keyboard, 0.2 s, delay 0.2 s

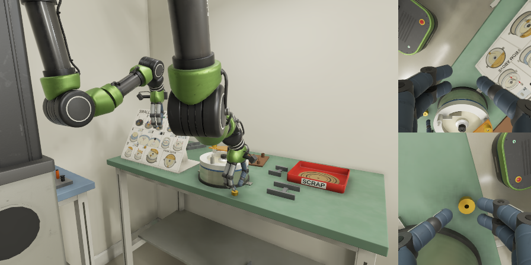R 133 365 819, -4 100 -3, -75 -5 -66, 30, tips 0 -24 145, 12 24 147, -12 23 147. L -172 166 994, 0 100 0, 9 0 100, 30, tips 0 24 146, 12 -24 147, -12 -23 147. Base. Camera 409, 0 20 98, 100 1 0

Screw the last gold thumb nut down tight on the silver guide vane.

R> f4 x1
